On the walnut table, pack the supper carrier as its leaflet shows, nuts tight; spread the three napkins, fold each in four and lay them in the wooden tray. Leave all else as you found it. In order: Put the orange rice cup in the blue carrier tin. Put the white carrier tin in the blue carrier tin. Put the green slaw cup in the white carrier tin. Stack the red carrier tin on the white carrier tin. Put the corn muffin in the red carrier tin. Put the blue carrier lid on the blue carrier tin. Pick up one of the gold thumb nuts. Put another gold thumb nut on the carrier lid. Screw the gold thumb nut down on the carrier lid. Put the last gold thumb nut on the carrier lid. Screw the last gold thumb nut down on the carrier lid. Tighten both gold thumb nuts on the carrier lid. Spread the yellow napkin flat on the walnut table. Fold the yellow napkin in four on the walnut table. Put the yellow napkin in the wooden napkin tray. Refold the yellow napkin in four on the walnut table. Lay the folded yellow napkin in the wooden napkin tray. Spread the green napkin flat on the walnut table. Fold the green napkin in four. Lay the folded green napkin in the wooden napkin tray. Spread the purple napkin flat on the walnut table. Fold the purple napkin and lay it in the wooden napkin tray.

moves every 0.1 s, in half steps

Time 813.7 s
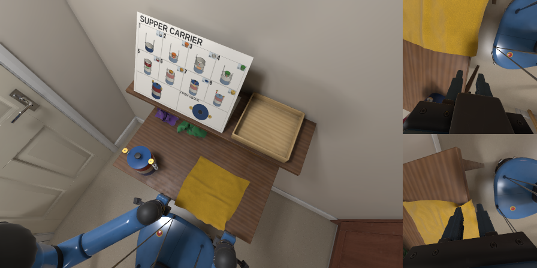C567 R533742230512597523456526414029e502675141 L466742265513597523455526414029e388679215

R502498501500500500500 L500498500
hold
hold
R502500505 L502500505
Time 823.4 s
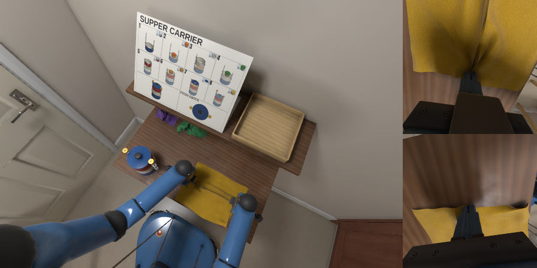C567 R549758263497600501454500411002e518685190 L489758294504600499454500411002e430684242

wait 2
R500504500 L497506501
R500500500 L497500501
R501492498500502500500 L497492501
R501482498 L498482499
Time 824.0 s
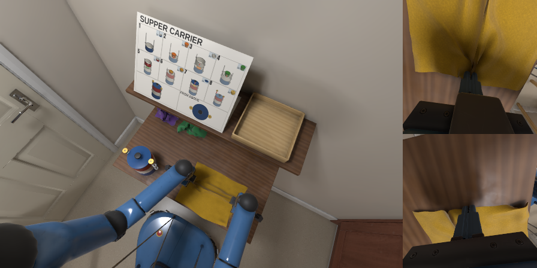C567 R549757263497600501454500411002e518685190 L489757294503600498454500411002e430684241

R500474500 L498472499
R501470498 L500468500
R502466501504502497500 L503466504504502497500
R504464502506502496500 L506464507506504496500
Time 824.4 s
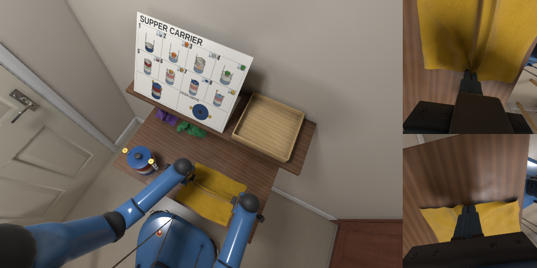C567 R549750263498600503453501412002e518685189 L489750294504600499453502412002e429684240

R505462504511502494500 L509462513511504494500
R506460505515504492500 L512460517515504492500
R506460505516506490500 L513460515518506491500
R508458506518506489500 L515458516518506489500
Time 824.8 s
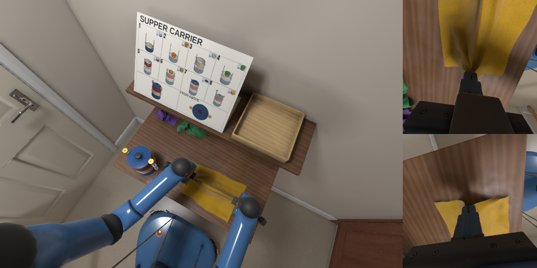C567 R550742264504599513451513414002e515685183 L491742298510599510450513414002e427685238

R508458506518506489500 L516456518518504489500
R508458506518506489500 L513458519518506489500
R509458509518506489500 L513460519518506489500
R508460506518506489500 L516460518518506489500
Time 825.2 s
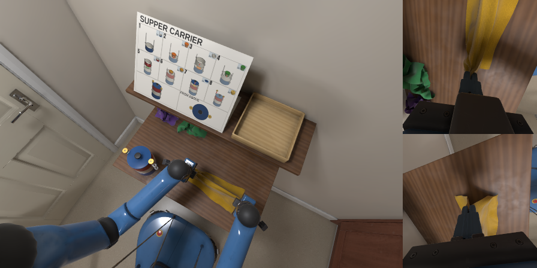C567 R552732266513596526449529419002e513685177 L495732302519595523449529419002e424685236

R509464504517508488500 L520462518518508489500
R511470501516510490500 L522468519516510490500
R512476497514512489500 L530476521514512489500
R514484493512516488500 L537484524512516488500
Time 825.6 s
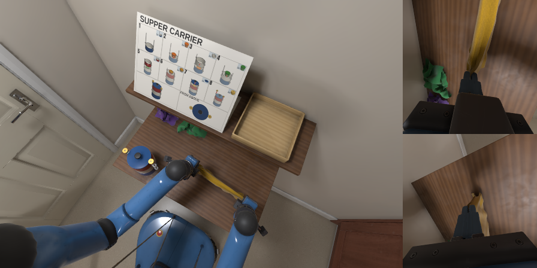C567 R554725266523590536446543428002e510685172 L500725306529590532446543428002e424685235

R515490492511520490500 L544492525511518490500
R516494490511520492500 L550494526511520492500
R515496487511522492500 L553494525511522492500
R515498487510522489500 L551494524510522489500
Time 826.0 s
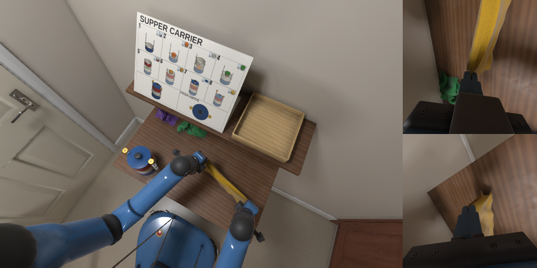C567 R558724263535585539439552441002e509684167 L510724312540585534439552440002e428684239

R514496489510522489500 L552496522510522489500
R511496490509522491500 L552496522510522489500
R511496492508522488500 L552496522508522488500
R511498492506522487500 L552494520508522488500
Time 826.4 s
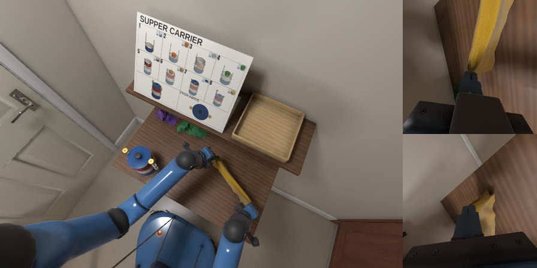C567 R560723261549579537435561455002e509683163 L522723317552579532435561455002e433683244

R512496493508522488500 L555494519508522488500
R512496493507522490500 L555494519506522487500
R510496493505520489500 L553494518506522487500
R509496495506520487500 L552496516506520487500
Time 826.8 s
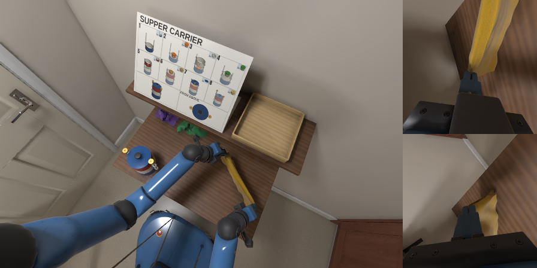C567 R563722260561573532434569469002e510683163 L534722321564572525434569469002e439681251

R508496497503520488500 L547496513505518489500
R507498499502516492500 L540496510504516491500
R505498498503510495500 L528498506503510495500
R503498499502506496500 L515498505502506496500
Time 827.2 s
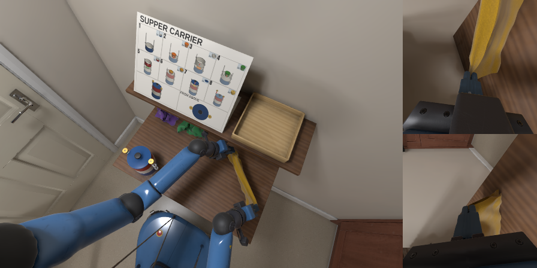C567 R565721259569567526436574478002e512684165 L543721323571567520436574479002e444678256

hold
hold
hold
hold
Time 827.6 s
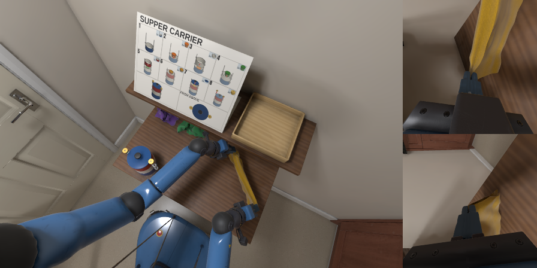C567 R565721259570567525436574479002e512684165 L544721324572567519436575480002e445678256

hold
hold
hold
hold
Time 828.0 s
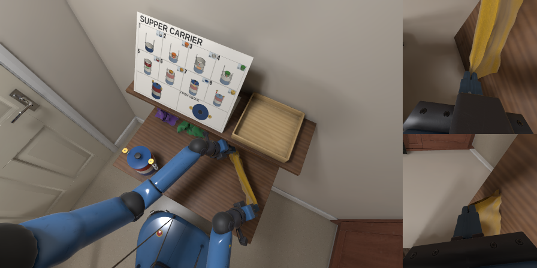C567 R565721259570567525436574479002e512684165 L544721324572567519436575480002e445678256

hold
hold
hold
hold
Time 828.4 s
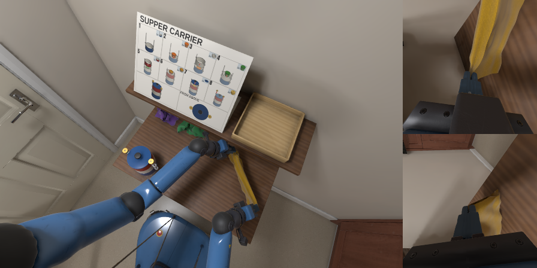C567 R565721259570567525436574479002e512684165 L544721324572567519436575480002e445678256

hold
hold
hold
hold
hold
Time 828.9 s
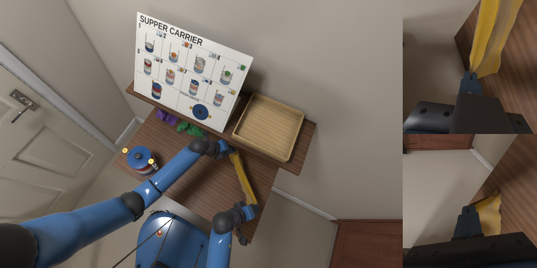C567 R565721259570567525436574479002e512684165 L544721324572567519436575480002e445678256

hold
hold
R498502499 L500502500
R498504499 L498504499
R496510498 L496510498
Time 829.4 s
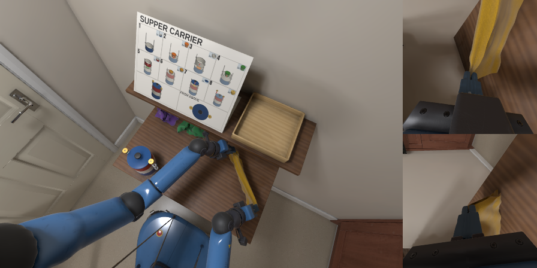C567 R564722259570567525436574479002e512684165 L544722324572567519436575480002e445678256

R495516497 L495516497
R493520497 L493520497
R490522498 L490522498
R486524496 L488524497
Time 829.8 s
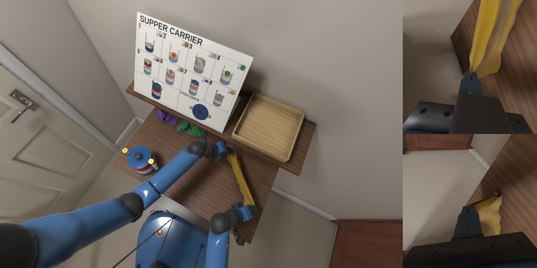C567 R563726259570567525436574479002e512684165 L542726323572567519436574480002e444678256

R483526494 L483524494
R477526492 L477526492
R473528492 L473528492499500502500
R469528490499500502500 L471528491
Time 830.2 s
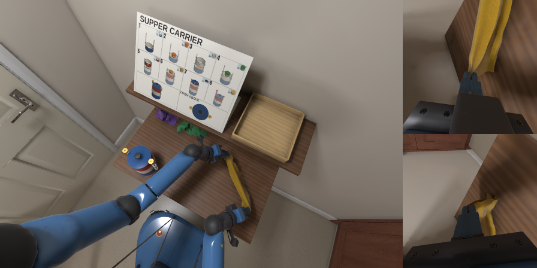C567 R557733257570567525436574479002e514683163 L537733321572567519436574480002e441680254

R469528490 L469530490
R469530490501500503500 L468530489499500502500
R469530490 L469530490
R468530489499500502500 L469530490
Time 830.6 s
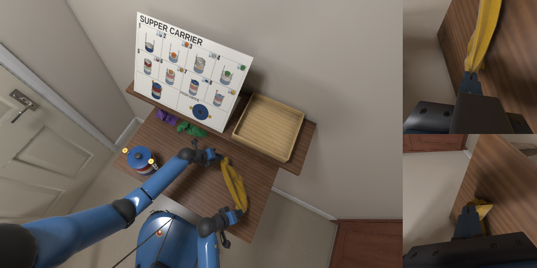C567 R550740255569568525435573479002e516683162 L530740319571568519435573479002e437681251

R468530489 L469530490
R469530490499500502500 L468530489499500502500
R469530490498500504500 L469528490
R471528491 L469528490
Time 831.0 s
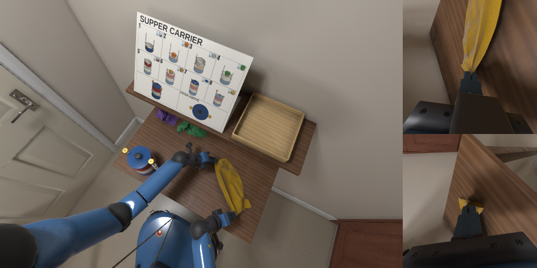C567 R544746253568569525435573479002e518683162 L524745317570569518435573479002e433683248

R473526492 L471526491499500502500
R473522492501500503500 L475524493
R475520493 L477520493501500503500
R479518492499500502500 L478518494
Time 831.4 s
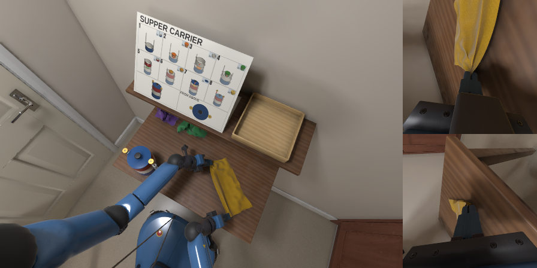C567 R538751251567570525434572479002e519683164 L517751315569570518434572479002e430683246

R481516493 L481514493499500502500
R483514494499500502500 L481514493
R485510495 L485512495
R490506498499500502500 L490508498
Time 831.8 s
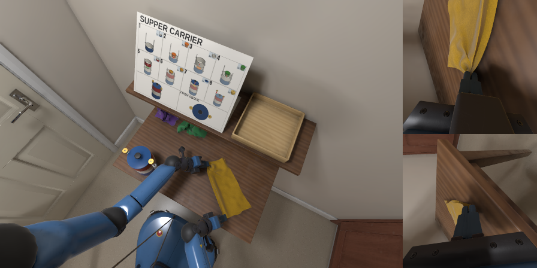C567 R535754250567570525433571478002e520684165 L514754314569570518433571478002e429684244

R494504499 L496502498
L498500499
hold
hold
L500500500
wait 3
R500500500500500500510 L500498500500500500510
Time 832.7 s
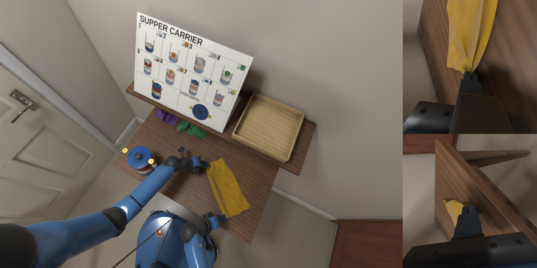C567 R534754249566571524433571478002e520684165 L513754314569570518433571478002e428684244

R500500500500500500506 L500498500500500500505
R500500500500500500509 L498500499500500500509
R498498499 L498500499
hold
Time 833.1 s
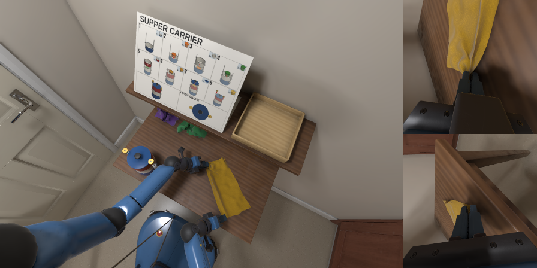C567 R534754249566571524433571478006e520684165 L513754314569570518433571478008e428684244

hold
hold
hold
R500500500500500500506 L500498500500500500506
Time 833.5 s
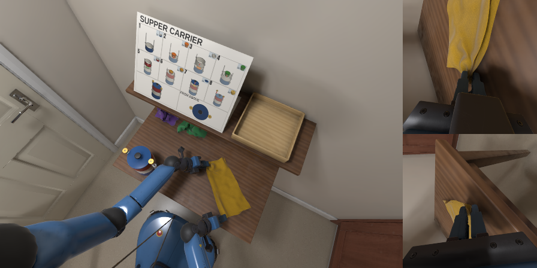C567 R534754249566571524433571478017e520684165 L513754314569570518433571478017e428684244

R498500499 L498498499
R496498498 L495498497
R492496498 L490498498
R486496496 L488498497
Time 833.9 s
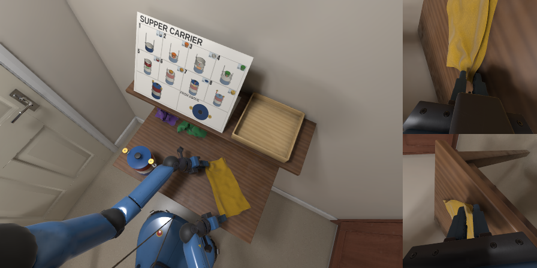C567 R532754249566571524433571478017e521684165 L512754313569570518433571478017e427684243

R483498494 L485498495
R483498494 L481496493
R481496493 L481496493
R481494493 L481496493
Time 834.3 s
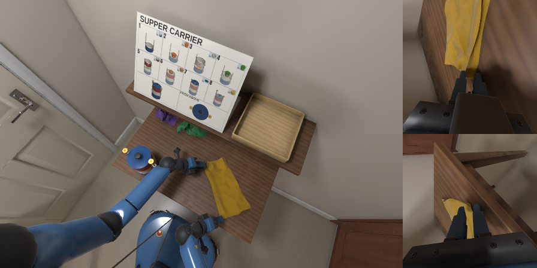C567 R528753248566571525433571478017e522684166 L508753312569570518433571478017e425685240

R483492494498500504500 L483492494498500504500
R486490496497502505505 L486488496499500506505
R488484497498502510500 L488484497498500510500
R490478498496500514509 L491480496496500514509
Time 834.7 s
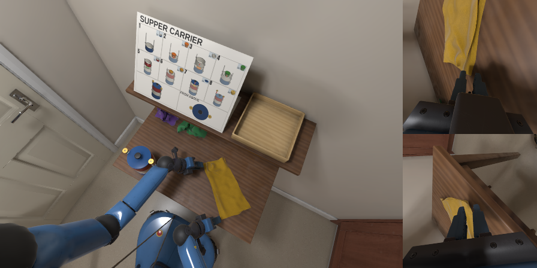C567 R525750247562575523429566477023e523684165 L505750311565574517429567477017e423685238

R494474499496500514500 L494474499495500515500
R495474497495500515504 L495474497495500515507
R495476497495500515500 L496476498496500514500
R496480498497500512500 L496480498497502512500
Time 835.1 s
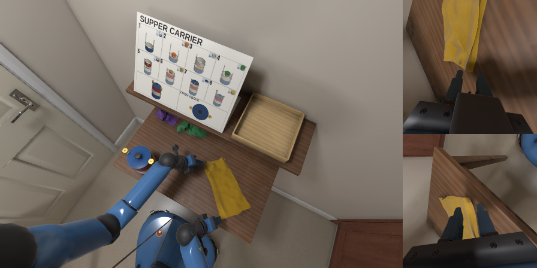C567 R524745246553582520422557475030e523683162 L504745311556582514422558475030e424685238

R498486499498500508500 L497486501496502509500
R498492499 L498492499497500505500
R500496500499500502500
L500498500
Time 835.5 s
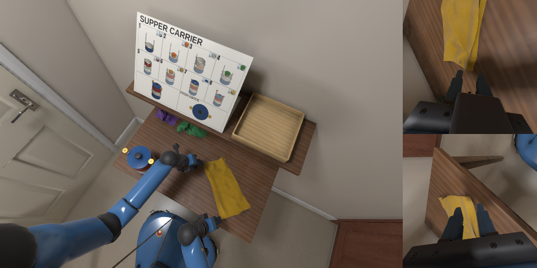C567 R524743246551584519420554475030e522683161 L503743311553584513420555475030e425685239

R500500500
hold
hold
R501500503498498499500 L501500498499496502500
R504498506497494501503 L502500496496494503503
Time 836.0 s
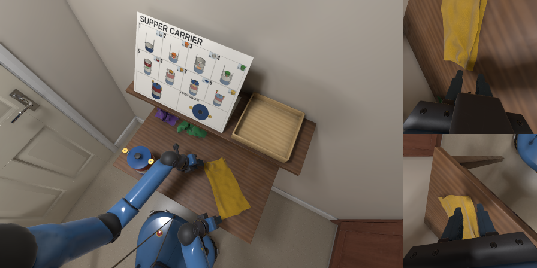C567 R524743247551584519420554473030e522683161 L503743310552584513420554473030e425685239

R510498511495490502500 L505498494494490504500
R515498516492486503505 L507498490491484505505
R518498519489480506500 L508498488489478506500
R520498523487476505500 L510496487489474506503
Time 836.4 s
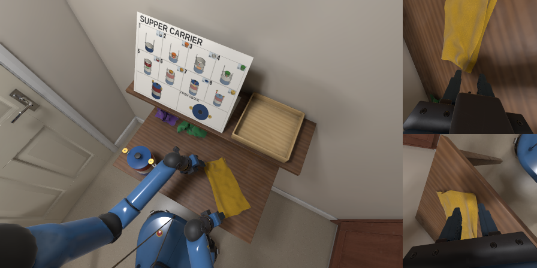C567 R528743250545587519423549459035e520683162 L505743308548587514423549458038e426685239

R523498526485476504500 L511496485488474507500
R524496529484474506505 L510498483486474507500
R524496529486474507500 L509498485486472507500
R523496526487474505503 L509498485485472508505
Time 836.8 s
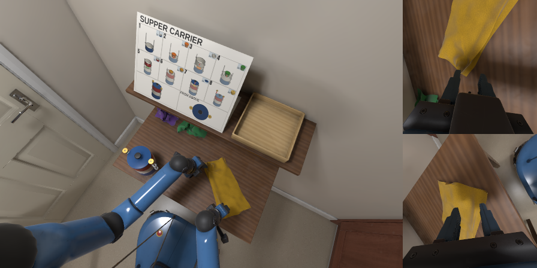C567 R533743257538591517431540440043e516684166 L507742305540591514432539438043e427684240

R522498524485474504500 L512496484485474508500
R522498524485476504500 L512496484488474507503
R523496526486476507500 L509496485488474507500
R523496526486476507505 L510498483486474507503
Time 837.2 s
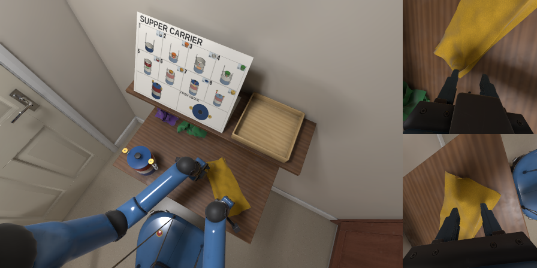C567 R538742262531594514443530424048e514685174 L510742301532594512444529422049e431684242

R522496524485476504500 L510498483486472507500
R522498524485474504500 L510498483488472507500
R519498526489474506500 L510500483488474507500
R519500526490474507504 L513502482489472506503
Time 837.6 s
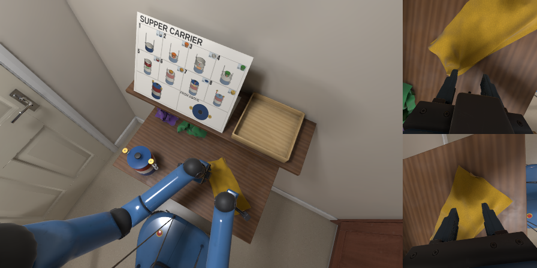C567 R542742267526596510456520413048e515685183 L512742298525596509459519411049e434683243

R514502526490474507500 L513502482490472507500
R511504529492474507500 L513506482492472507500
R510506531492472507500 L513506482492470507500
R508506530494472508500 L513506482493470506503
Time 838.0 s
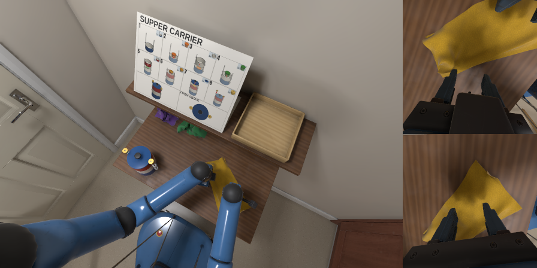C567 R545743275518598507477511403052e517685191 L515743294518598507482511402055e438682244

R508506530494472508500 L511508481495472506500
R508506530494472508504 L511506481493472506500
R509506528494472508500 L513506482493470506500
R509506528494472508505 L513506482492470507503
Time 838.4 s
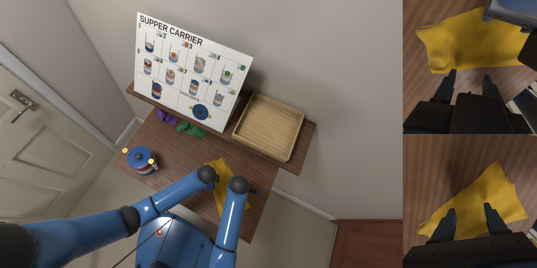C567 R547745281510599505498505400057e519683200 L518745289512599506504505400058e442681245

R506506529496472509500 L513506482492470507500
R509506528496474509500 L514506480493470506500
R509506528494474508500 L513508482495472506500
R507504528494472508503 L512508484495476506500
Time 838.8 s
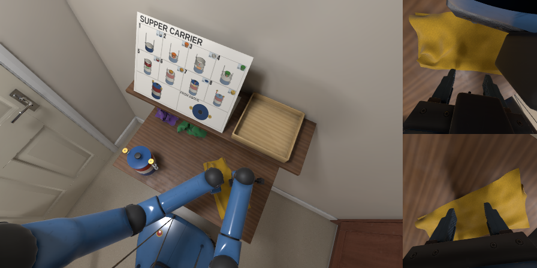C567 R548746288502600502519502402060e523681209 L521746285506600503526502403058e447679246

R506506525494474508500 L509512485496480505500
R507508523495478506500 L507514490496486503503
R505512518497484505500 L505518494497492501500
R501514512498490504500 L504520495
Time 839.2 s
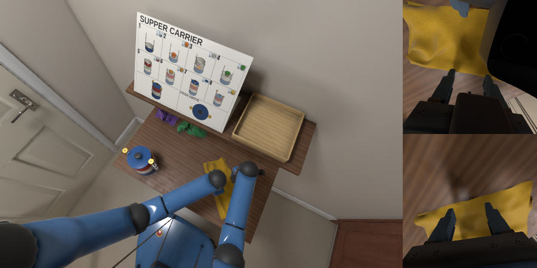C567 R550749292497600498533500406060e526677217 L522750284503600501535500406061e450678247

R497518505499494502500 L504522497
R496520503 L504522500
R496522500 L503518499
R497520501 L503514499
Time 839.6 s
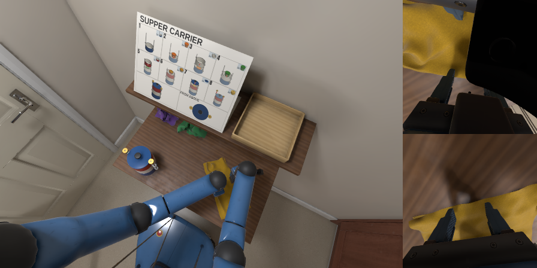C567 R549753293497600498535499406060e527676220 L523754283504600501535500406061e452677248

R497518501 L500510500
R497514501 L500506500
R498508499
R498504499 L500502500500500500497
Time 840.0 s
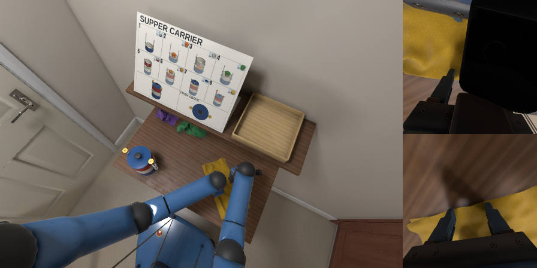C567 R549756293497600498535500406060e527676220 L523756283504600501535500406061e452677248

R500502500
R500500500
L500500500500500500508
hold
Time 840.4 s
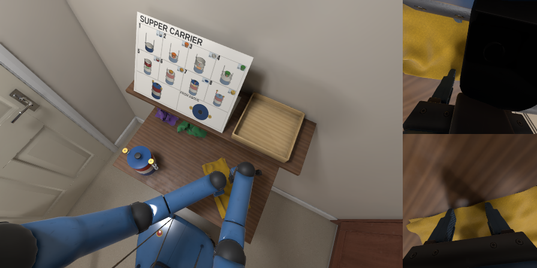C567 R549756293497600498535500406060e527676221 L523756283504600501535500406058e452677248

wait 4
R500500500
R500502500 L500502500
R500502500 L500504500
L500506500
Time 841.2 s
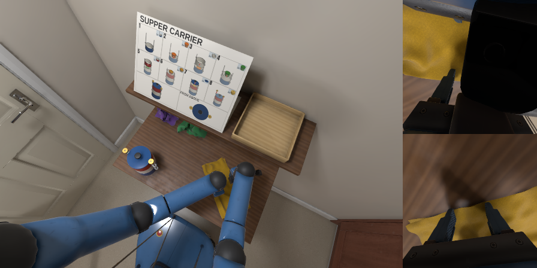C567 R549757293497600498535500406060e527676221 L523757283504600501535500406059e452677248

R500502500
L500504500
R500502500500500500492 L500504500500500500490
L500502500500500500490
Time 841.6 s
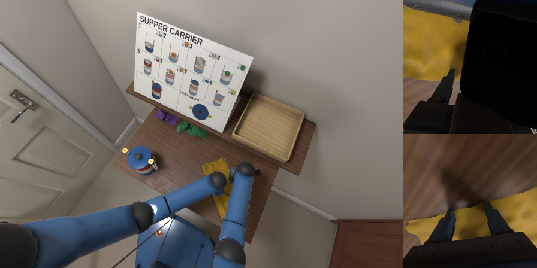C567 R549757293497600498535500406060e527675221 L523758283504600501535500406059e453677248

L500502500500500500490
R500500500500500500490 L500504500
hold
R500502500 L499506497500500500503
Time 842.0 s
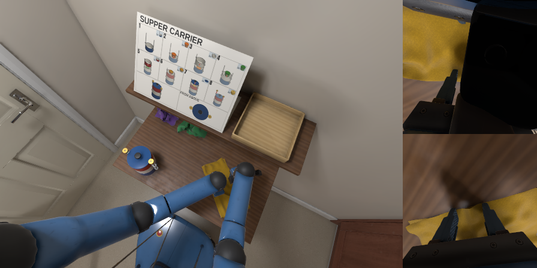C567 R549757293497600498535500406050e527675221 L523758284503600502535500406049e453677248

R500502500500500500492 L499506497500500500494
hold
R500502500500500500503 L499506497498500499490
L498506499498500499490
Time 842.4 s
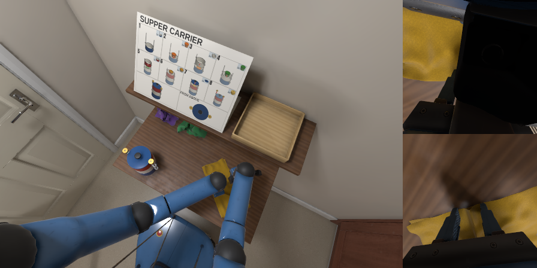C567 R549758293497600498535500406042e527675221 L523758283504600502535500406042e453677248

R500504500 L498506499498500499490
L498506499498500499503
R501502498500500500490 L498506499499500502493
R501502498500500500490
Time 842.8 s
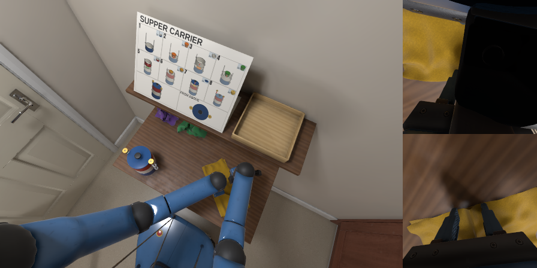C567 R549758293497600499535500406045e527675221 L523758283503600502535501406045e453677248

R500504500500500500490 L498508499498500499500
L498508499498500499490
L498508499498500499490
L498506499
